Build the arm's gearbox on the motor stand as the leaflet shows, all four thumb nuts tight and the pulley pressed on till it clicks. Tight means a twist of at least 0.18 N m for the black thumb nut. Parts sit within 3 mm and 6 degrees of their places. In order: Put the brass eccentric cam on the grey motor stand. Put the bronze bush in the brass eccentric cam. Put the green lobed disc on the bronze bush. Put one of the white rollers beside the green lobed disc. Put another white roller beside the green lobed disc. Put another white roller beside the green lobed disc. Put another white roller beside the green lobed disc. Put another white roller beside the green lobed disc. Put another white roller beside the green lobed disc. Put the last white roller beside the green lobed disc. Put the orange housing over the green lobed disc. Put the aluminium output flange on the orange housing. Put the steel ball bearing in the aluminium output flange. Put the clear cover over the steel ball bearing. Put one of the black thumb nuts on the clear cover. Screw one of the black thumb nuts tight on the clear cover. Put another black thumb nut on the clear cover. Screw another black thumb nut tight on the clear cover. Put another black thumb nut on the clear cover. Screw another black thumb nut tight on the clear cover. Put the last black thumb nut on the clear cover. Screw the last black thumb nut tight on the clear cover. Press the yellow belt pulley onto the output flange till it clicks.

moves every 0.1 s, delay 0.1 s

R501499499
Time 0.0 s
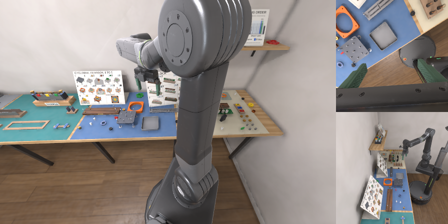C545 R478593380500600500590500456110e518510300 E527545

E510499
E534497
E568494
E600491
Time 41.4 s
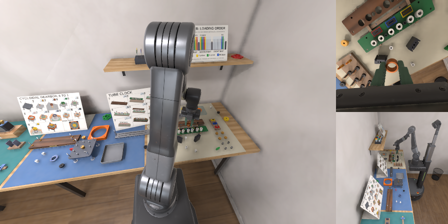C541 R530639378500600500596500470025e500513322 E491541

R454500490500496501500
R455502491500496501500
R455503492500496501500
R454502492500496501500
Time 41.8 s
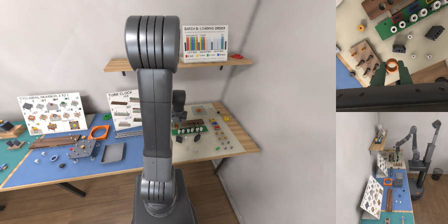C541 R510640375500600500597500476025e493511317 E491541

R454501491500496501500
R454501490500496501500
R455501489500496501500
R455500489500496501500
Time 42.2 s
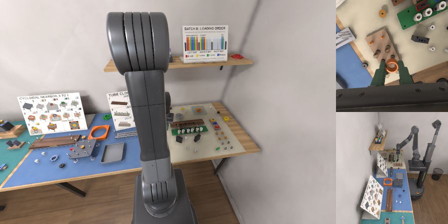C541 R490641370500600500598500483025e487510312 E491541

R454499490500496501500
R454499491500495500500
R454500491500495500500
R453501490500496501500
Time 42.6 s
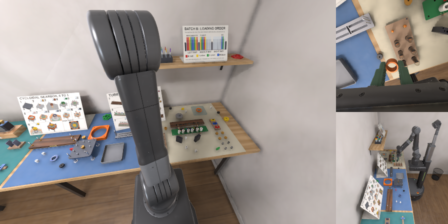C541 R470641366501600500599499489025e481510309 E491541

R454501491500496501500
R455501492500496501500
R455501492499496501500
R455501491499496501500
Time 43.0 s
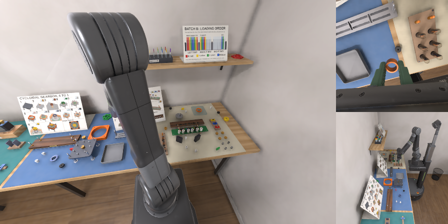C541 R450641362500600500600500495025e474511309 E491541

R455501491500496501500
R455501491500496501500
R455501491500496501500
R455502492500496501500
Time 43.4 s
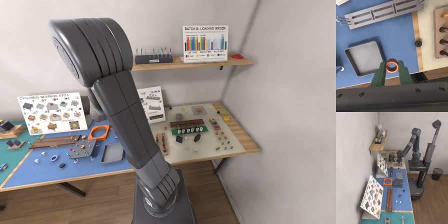C542 R432646354500600500600500502025e467517306 E491541

R454502492500496501500
R454501493500496501500
R456501494499497500500
R457502494499497500500
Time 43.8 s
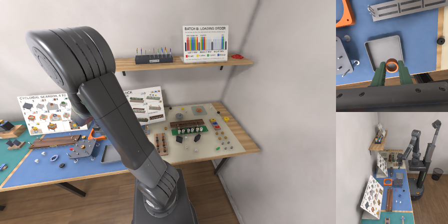C542 R412647351500600500600500508025e457520307 E491541

R456503495500497501500
R455503496500498501500
R454504497500498501500
R454504497500498501500
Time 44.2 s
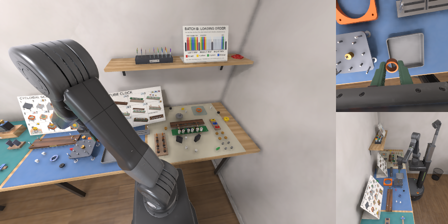C542 R392649349500600500599500511025e445526308 E491541

R454504497
R454504497500499500500
R461504497500498500500
R469503497
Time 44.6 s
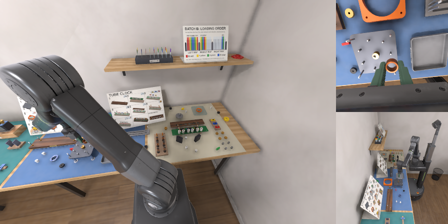C542 R372651347500600500599500514025e432534308 E491541

R477502498
R484501499
R493500500
hold
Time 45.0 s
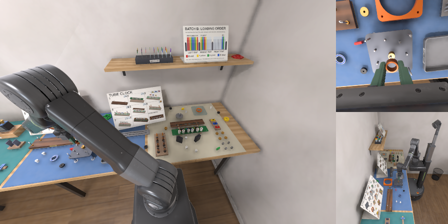C542 R364652347500600500599500514025e428537308 E491541

hold
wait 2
R502499500
R503500500
hold
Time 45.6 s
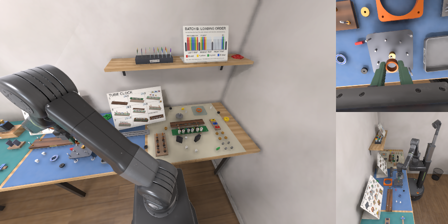C542 R365652347500600500599500514025e428537308 E491541

hold
hold
R501502499
R501505499
R501509500
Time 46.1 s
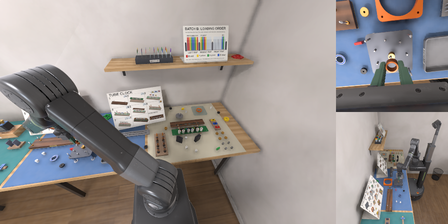C542 R365653347500600500599500514025e428538308 E491541

R501512500
R501514500
R501513500500499501500
R501511500
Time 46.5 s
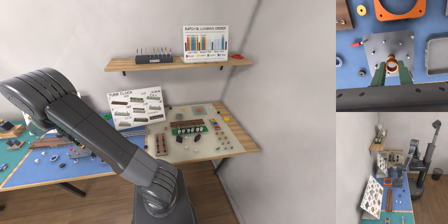C542 R365658347500600500599500514025e425540309 E491541

R501507499
R501503499
hold
hold
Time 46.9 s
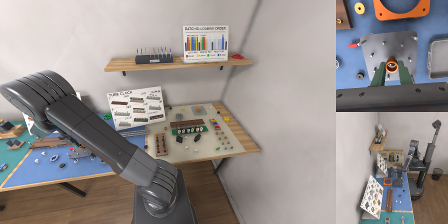C542 R365661347499600500599501515025e424541310 E491541

hold
R501500500
hold
R501501500
R501502499
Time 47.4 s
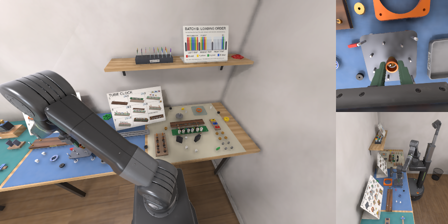C542 R365662347499600500599501515025e424541310 E491541

R501503499
R501503500
R501505500
R501499500
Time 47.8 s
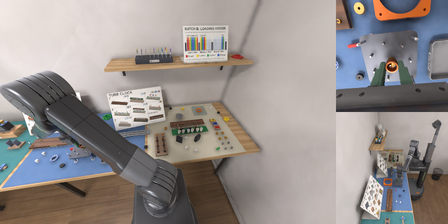C542 R365662347499600500599501515025e423542310 E491541

hold
hold
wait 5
R500499500
hold
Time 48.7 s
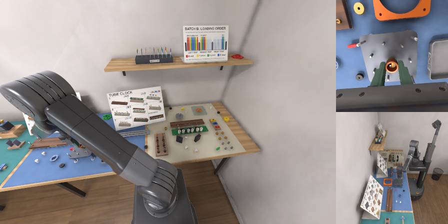C542 R365662347499600500599501515025e424542310 E491541

hold
R501500499
R501501499
R501502499
R501503500
